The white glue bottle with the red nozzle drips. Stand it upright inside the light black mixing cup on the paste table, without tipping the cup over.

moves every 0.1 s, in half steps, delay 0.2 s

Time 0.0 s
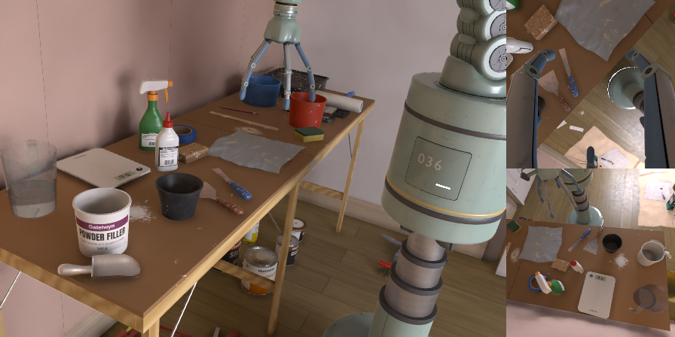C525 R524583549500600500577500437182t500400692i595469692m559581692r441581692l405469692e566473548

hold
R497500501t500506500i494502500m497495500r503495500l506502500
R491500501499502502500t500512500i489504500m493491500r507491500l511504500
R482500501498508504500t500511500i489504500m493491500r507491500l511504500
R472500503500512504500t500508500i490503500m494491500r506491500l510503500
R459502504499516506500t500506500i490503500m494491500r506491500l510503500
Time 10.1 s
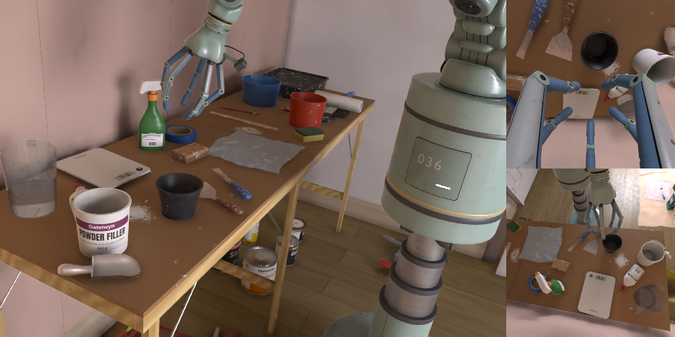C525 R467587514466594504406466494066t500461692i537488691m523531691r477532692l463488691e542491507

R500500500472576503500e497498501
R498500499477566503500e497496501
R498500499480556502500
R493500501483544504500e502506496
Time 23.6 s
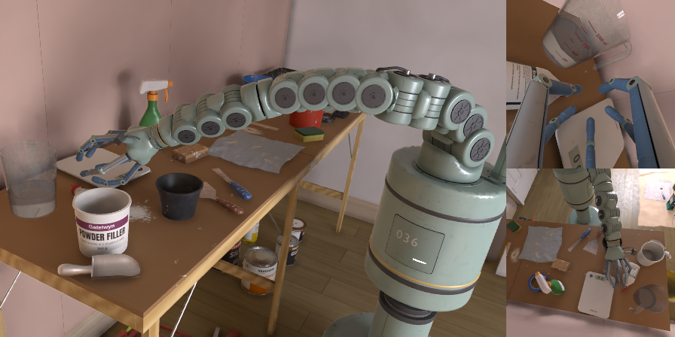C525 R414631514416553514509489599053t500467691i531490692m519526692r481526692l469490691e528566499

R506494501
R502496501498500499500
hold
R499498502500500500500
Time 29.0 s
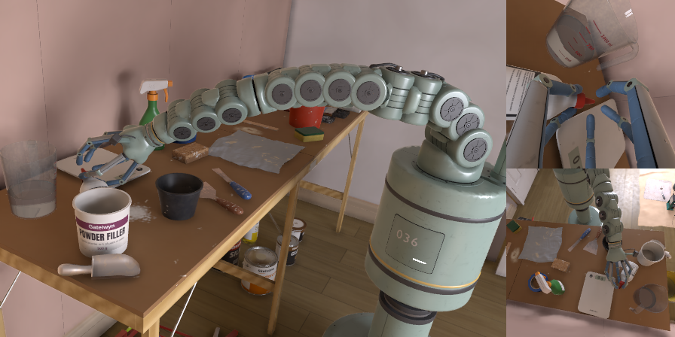C525 R413632513419558513507487599044t500467692i525492690m515521690r485521690l471490691e525564501

R511488500i501500500
Rr499501500
R503498499i501500500l503501499
R502500501
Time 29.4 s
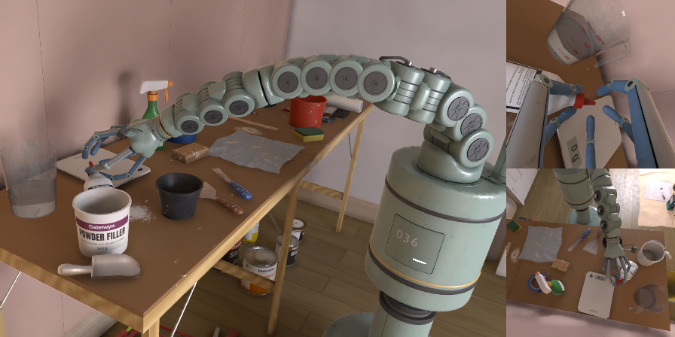C525 R416629514420558513507487599047t500467692i527491691m517523691r484522691l470490692e527560501

hold
Ri501500500
hold
R500498500502498501500m501501500
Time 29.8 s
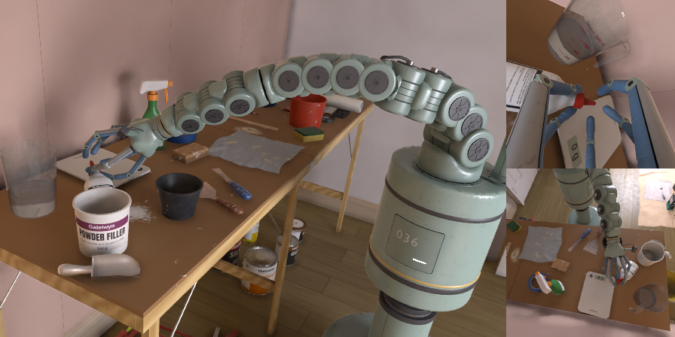C525 R417629514420558514507487599048t500467692i527491691m517523691r483523691l470490692e527560501

R499494497503496503500
R501488494505494509500
R501486487510492513500
R504484484515488515500
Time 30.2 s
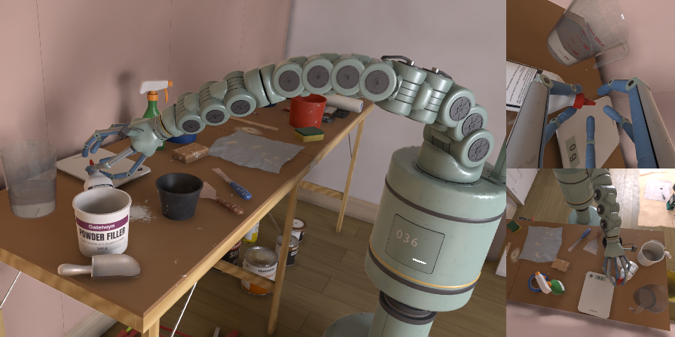C525 R416627513417554512504484599049t500467692i528491691m517524691r483523691l470490692e528560500

R505478483520486519500
R510478481520486524500
R511478479522486525500
R515478480522488525500
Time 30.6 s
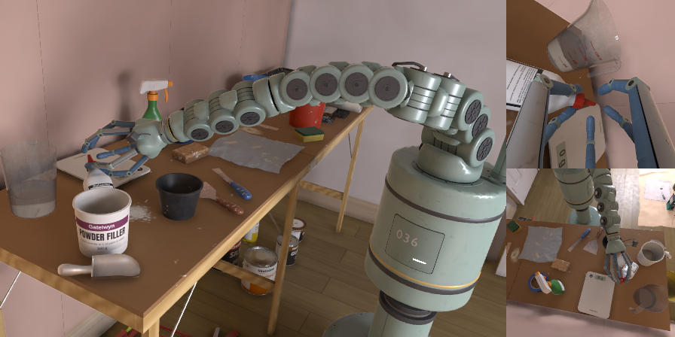C525 R417623509410542510498473596049t500467692i528491691m517524691r483523691l470490692e535566495

R515476474521486526500e538546473
R517482475518488523500e522516494
R516488487517494520500e509498510
R516490487517494520500e507502514
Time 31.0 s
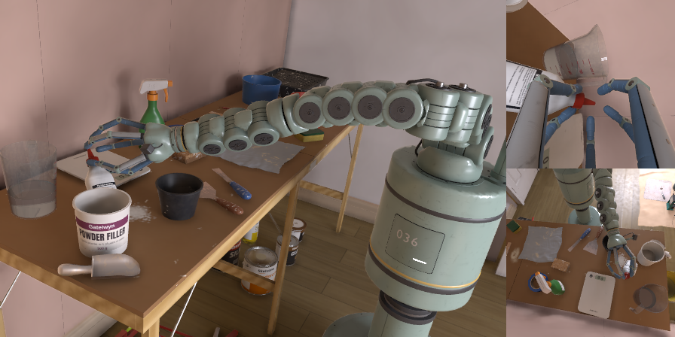C525 R420617504403524505494458590049t500467692i528491691m517524691r483523691l470490692e542573491

R520490483519492521500e506510511
R525486478521490522500e508512512
R520490467526488515500e504506510
R515492461531488509500e502494512
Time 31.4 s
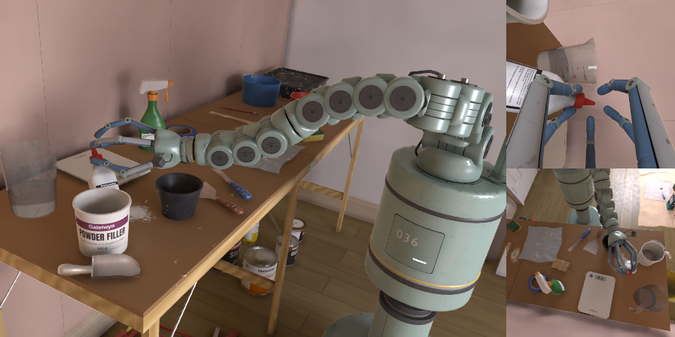C525 R424613500400508503498445583049t500467692i528491691m517524691r483523691l470490692e544574493

R521494457531488504500e504482517
R528494460530488502500e507476525
R528494464526492500500e508476523
R528500471522494500500e507484520
